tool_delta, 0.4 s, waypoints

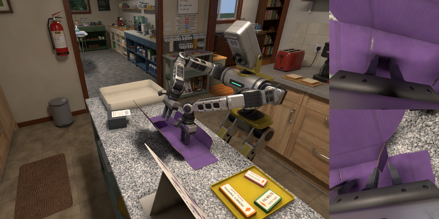R -3 601 1031, -36 91 -19, -46 0 89, 30. L 102 673 894, -10 99 -5, -45 0 89, 30. Base. Camera 1529, 0 47 88, 100 1 0

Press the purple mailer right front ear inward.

R444537439500492500500 L498499509500499500500 B500500500
